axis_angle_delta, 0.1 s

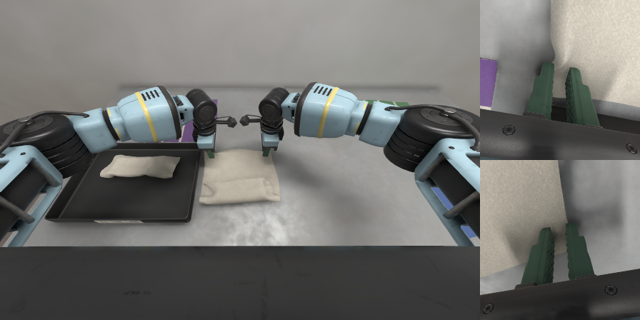R 570 -97 813, 0 0 -100, 100 -2 0, 14. L 562 105 813, 0 -1 -100, -100 -2 0, 14. Base. Head 0 55. Camera 181 0 1311, 57 0 -82, 0 -100 0

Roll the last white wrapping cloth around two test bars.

right position: -0.3 -0.1 -0.4; rotation: -0.66 0.75 0.00 0.8; gripper: 0.9
left position: -0.3 0.1 -0.4; gripper: 0.9
base: 0.0 0.0 0.0
head: 0.1 0.0
